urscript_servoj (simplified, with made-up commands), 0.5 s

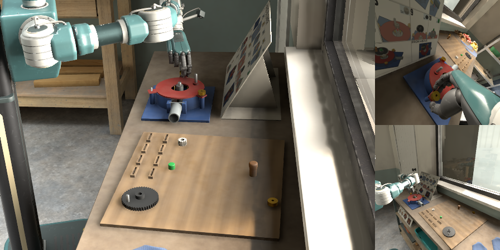R joints 93 -6 -100 70 86 -116 162, 515 91 75, -1 1 -100, 3 -100 -1, 30, tips 15 24 124, 24 69 125, 7 69 125, -10 42 58, -22 41 52. Torso joints 607. Base. Camera 152 -1812 906, 17 86 -47, 98 -21 -3
servoj([1.6206, -0.1115, -1.7514, 1.2161, 1.4961, -2.0218, 2.8224])
rq_move(176)
set_thumb([0.015, 0.024, 0.124])
set_index([0.024, 0.069, 0.125])
set_middle([0.007, 0.069, 0.125])
set_ring([-0.010, 0.042, 0.058])
set_little([-0.022, 0.041, 0.052])
set_torso([0.607])
set_base([0.000, 0.000, 0.0000])

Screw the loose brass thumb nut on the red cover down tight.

servoj([1.6854, -0.0107, -1.7966, 1.5173, 1.2933, -1.8625, 2.4587])
rq_move(169)
set_index([0.024, 0.071, 0.125])
set_middle([0.007, 0.071, 0.125])
set_ring([-0.010, 0.040, 0.065])
set_little([-0.022, 0.040, 0.057])
set_torso([0.603])
